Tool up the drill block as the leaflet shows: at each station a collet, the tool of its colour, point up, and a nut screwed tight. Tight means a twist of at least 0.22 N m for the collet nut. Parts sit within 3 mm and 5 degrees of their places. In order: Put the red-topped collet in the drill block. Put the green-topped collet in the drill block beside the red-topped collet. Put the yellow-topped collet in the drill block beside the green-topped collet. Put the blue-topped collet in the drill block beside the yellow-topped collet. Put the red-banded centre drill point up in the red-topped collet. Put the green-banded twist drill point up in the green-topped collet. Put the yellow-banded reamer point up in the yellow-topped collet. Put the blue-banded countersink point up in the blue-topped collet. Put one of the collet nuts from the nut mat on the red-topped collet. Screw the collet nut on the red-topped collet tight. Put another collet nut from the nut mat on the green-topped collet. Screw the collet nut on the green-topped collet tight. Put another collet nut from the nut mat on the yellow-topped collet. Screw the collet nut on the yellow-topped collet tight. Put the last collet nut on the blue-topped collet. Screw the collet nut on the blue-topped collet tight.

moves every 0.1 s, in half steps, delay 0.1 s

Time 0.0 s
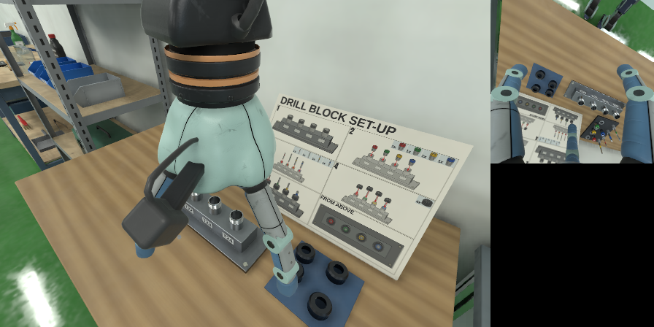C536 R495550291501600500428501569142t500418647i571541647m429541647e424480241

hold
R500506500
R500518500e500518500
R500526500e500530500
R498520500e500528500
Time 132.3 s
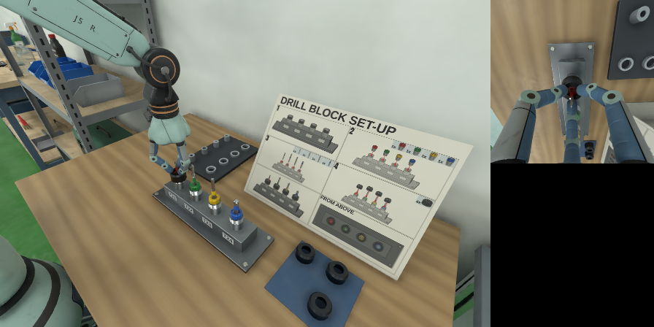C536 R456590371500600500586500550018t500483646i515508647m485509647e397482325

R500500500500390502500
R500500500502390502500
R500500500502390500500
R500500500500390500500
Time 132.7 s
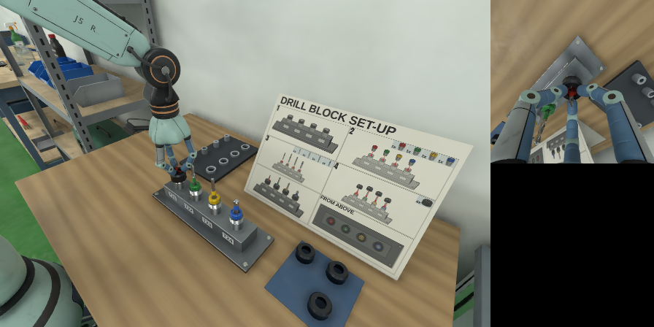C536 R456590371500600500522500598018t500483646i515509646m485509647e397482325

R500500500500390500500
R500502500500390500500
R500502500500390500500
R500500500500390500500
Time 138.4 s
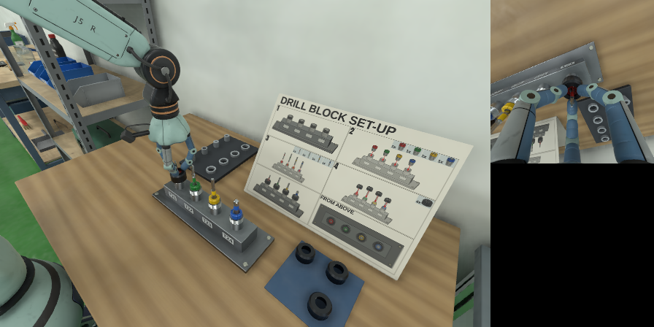C536 R456590371500600500478500598018t500483647i515509647m485509647e397482326

R500500500500380502500
R500502500502388500500
R500502500502430500500
R500500500500474500500
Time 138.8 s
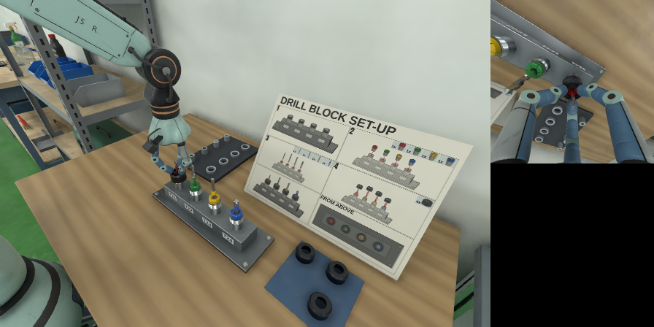C536 R456590371500600500413500550018t500483647i515509647m485508646e397482326

R500500500
hold
R500502500
R500508500
R500516500500508500500
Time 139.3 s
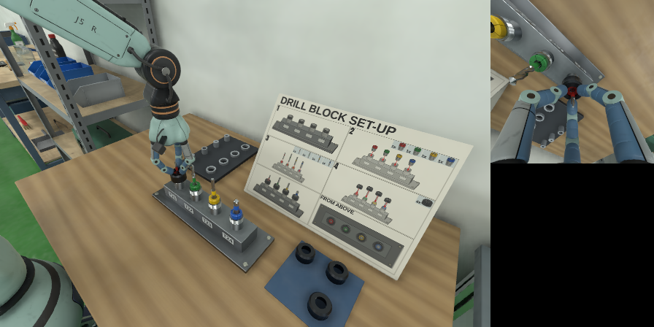C536 R456590371500600500411500546018t500483647i515509646m486508646e397482326

R500516498500546500500
R500516498498586500500i500501501m499501501
R500516500498606500500
R500516500498612500500m498500502
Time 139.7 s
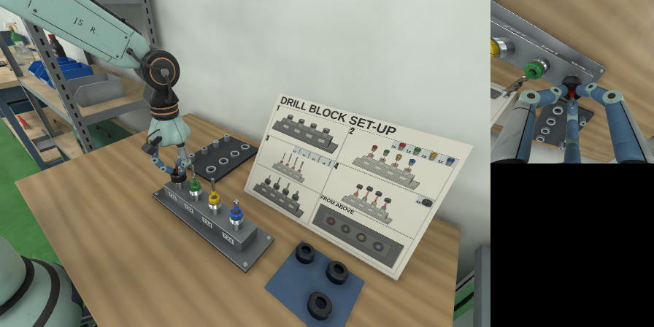C536 R456591371500600500438500579017t500483646i515507645m486509645e397482326

R500516498498612500500i501503502
R500516498498612502500
R500516498498612502500i501504503m497501503
R500516500498612500500
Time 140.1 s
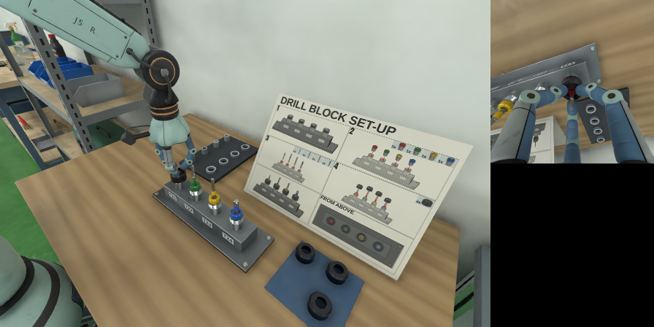C536 R456591371500600501515499599017t500483646i514507645m486508645e397482326

R500516500498612500500i501505503
R500516498498612502500
R500516498498612502500i502506503m497501503
R500516500498612502500
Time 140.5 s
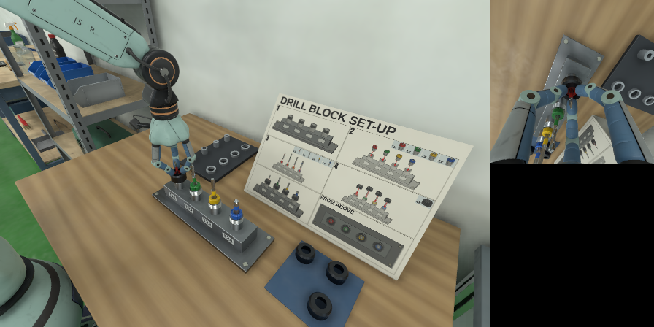C536 R456591371501600501583499555016t500483646i514507646m486508646e397482326

R500516500498612502500i503507503m496501503
R500518500498612502500m496502503
R498518500500612502500i503508503
R498516500500612502500
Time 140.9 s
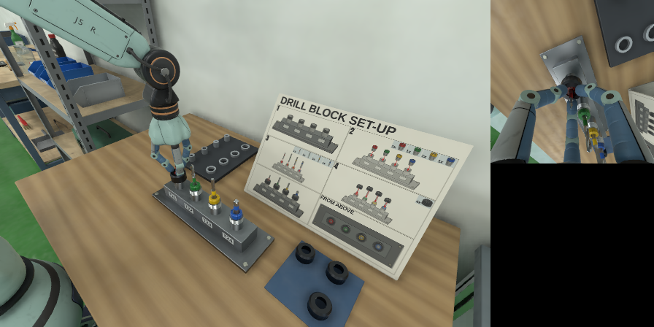C536 R456591371501600500597499477016t500483646i514507646m486508646e397482326

R500518500500612502500i504508503
R500518500498612502500m495501503
R500518500498612502500i505508503
R500518500500612500500
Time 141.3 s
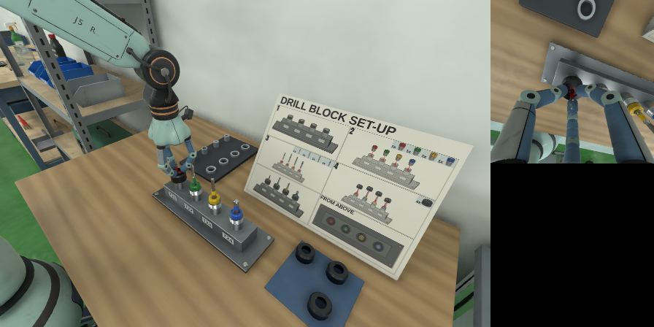C536 R456591371500600500549500413017t500483646i513507646m486509647e398483326

R500518500500612500500m494500503
R498518502500612500500i506508503m493498503
R498518502500614500500m492498503
R498518500500606500500m491498503
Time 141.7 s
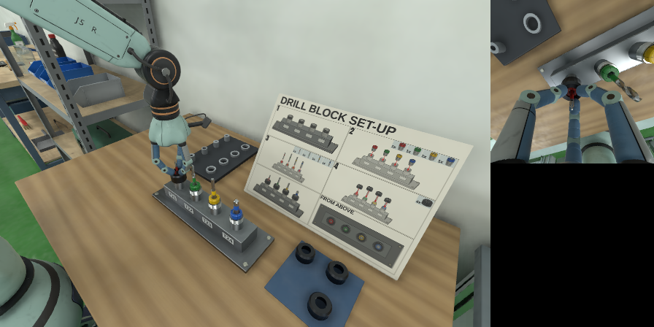C536 R456591371501600500469500405017t500483647i514508646m489511646e398483326

R498516500500568502500m490498503
hold
Ri506508503m488497503
R496516500500502500500m489497503
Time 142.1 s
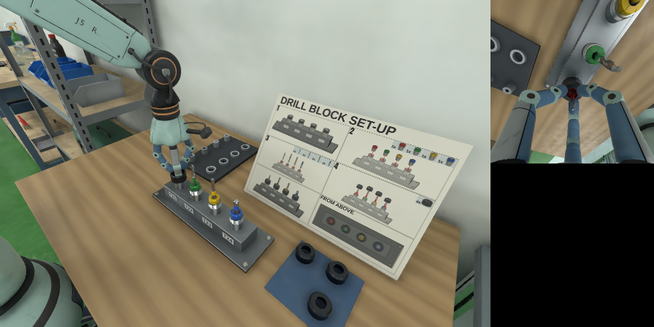C536 R456591371500600500435500424017t500483646i515509646m487510646e398483326

Rm489498503
Ri505508504m489498504
Rm489499504
R498506500
R498500500500494502500m488500504
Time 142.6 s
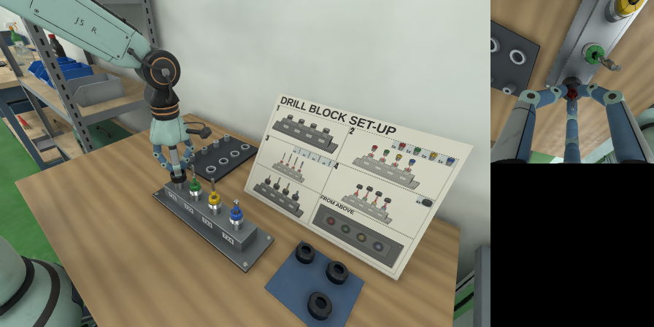C536 R456591370500600500435500424018t500483646i515509646m485507646e397483326

R498498502500464500500i501501501
R498500502502430500500i497494498
R500500500502412500500i496493497m505502498
R502500498500410500500m509502497
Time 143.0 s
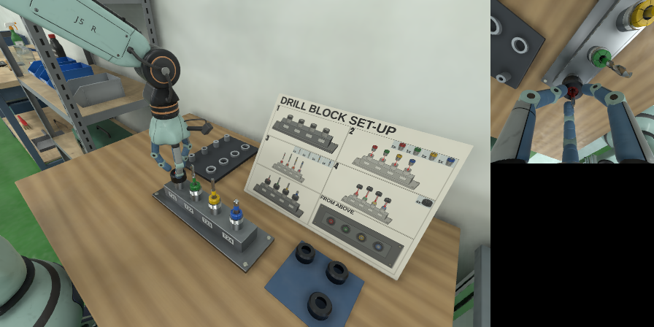C536 R456590371500600500465500406027t500483647i517512648m475507650e397482326

R500500500500408500500m509501497
R500500500502410500500t500494500i504502500m500503499
R500500500502410500500t500485500i512507500m490507500
R500500500500416500500m489507500
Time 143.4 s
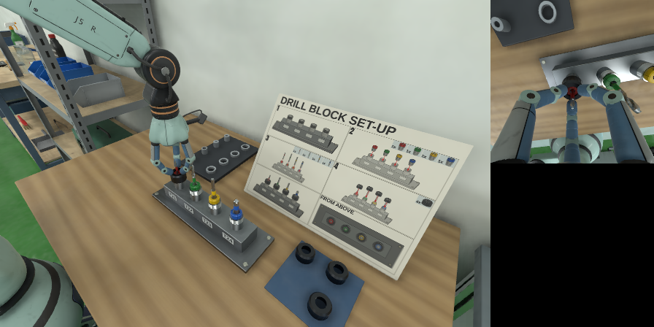C536 R456590371500600500532500405024t500480647i517510647m482510647e397482325

R500504500500448500500
R500508500500480500500
R500512500
R500516500
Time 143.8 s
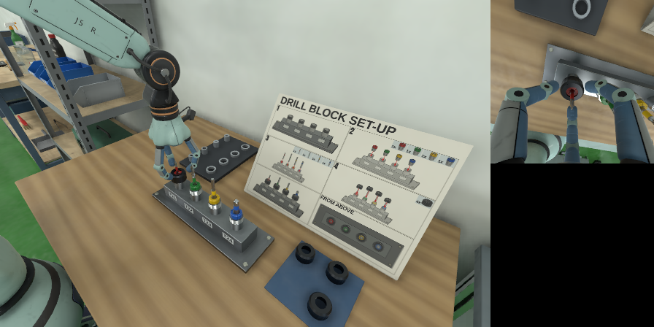C536 R456591371500600500561500420047t500468647i527516647m473516647e398483326

R500518500
R500514500t500505500i495497500m505497500
R500510500
R500506500t500505500
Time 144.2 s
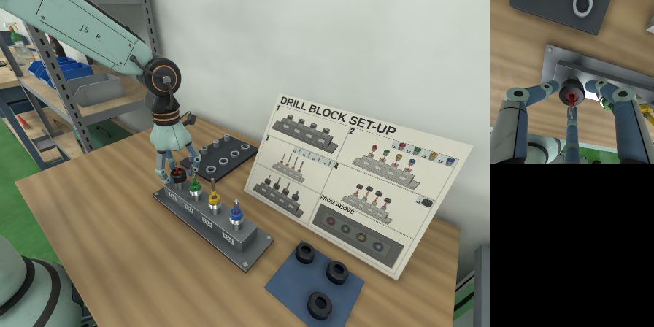C536 R456595371500600500560500420043t500470647i526515647m474515647e399483327

R500504500t500505500i496498500m504498500
Rt500507498i491495496m510495496
Rt500513494i482489491m518489491
Rt500516492i478487488m522487488
R500500500500502500500t500514494i481489490m519489490
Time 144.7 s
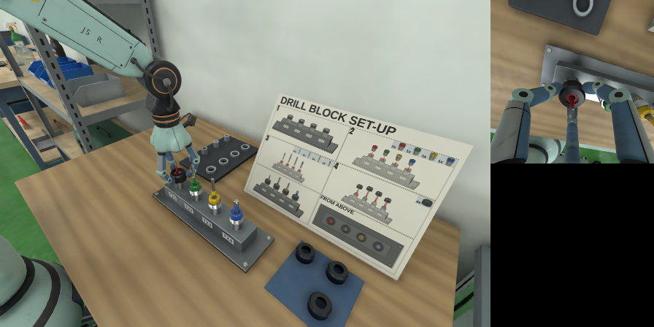C536 R456595371500600500560500420036t500474646i522513646m477513646e399483327

R500500500500514500500t500515494i480489490m520489490
R500500500500526500500t500516494i478488489m522488489
R500500500500532500500t500517493i477489488m522487488
R500500500500534500500i476490488m521486488
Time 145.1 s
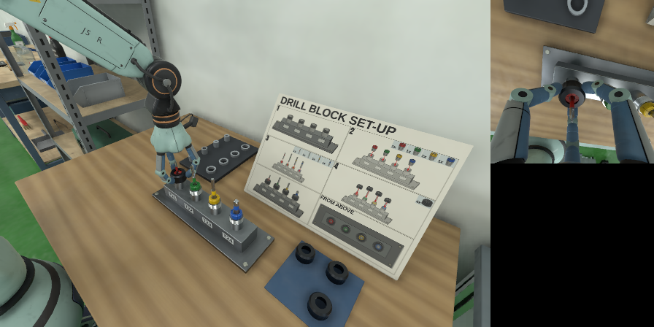C536 R456596371500600500550500413035t500474646i524511646m479514646e399483327

R500500500500534500500i476491488
R500500500500532500500
R500500500500524500500m519485489
R502500500500516500500i474492488m519484489
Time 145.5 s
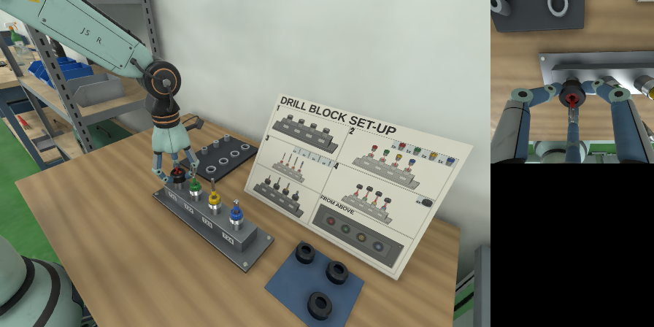C536 R456596371500600500529500404035t500474646i524511646m480515646e399483327

R502498500500512500500
R502498500498512500500m518482489
R502500500498512500500
R502500500500514500500i473493488m517482489
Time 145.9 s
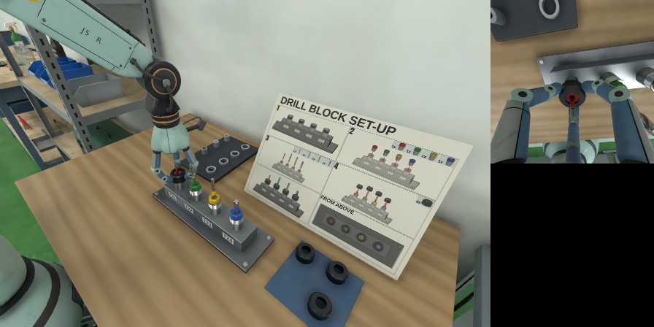C536 R456596371500600500520500402035t500474646i524511646m480515646e399483327

R500500500500500500500
hold
Ri474494488m517481489
hold
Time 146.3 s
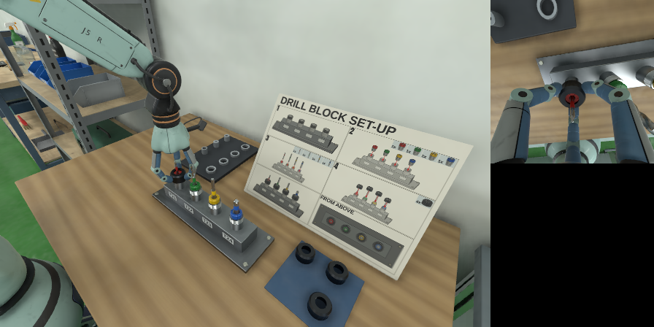C536 R456596371500600500520500402035t500474646i523512646m479515646e399483327

hold
R500498500500492500500t500515494i479491490m516484490
R500496500500484500500t500506498i491497497m506493497
R500496500500488502500t500499500i501500500m500501500
Rt500497500i503501500m498502500
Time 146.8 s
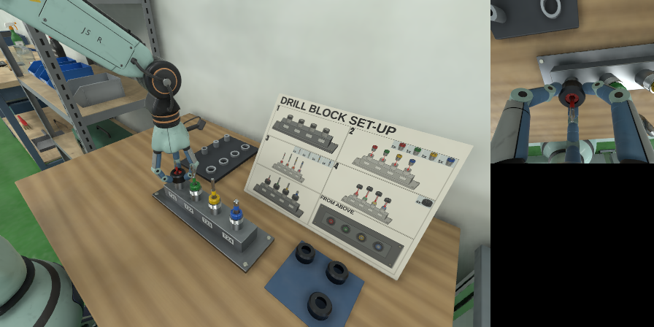C536 R456595371500600500528500404037t500473646i522514646m478514646e399483327

R500498500500500500500t500496500i504501500m498502500
hold
R500498500t500499500m499501500
R500486500i501501500m497501500
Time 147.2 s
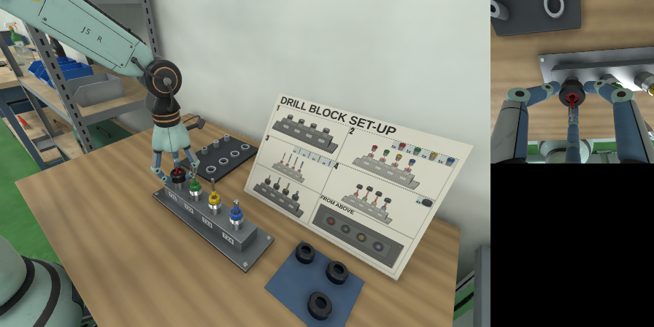C536 R456595371500600500528500404044t500469646i526515646m476516646e399483327

R500468500t500499500i501501500m497500500
R500444500
R502428500500498500500m498499500
R512428493500488500500
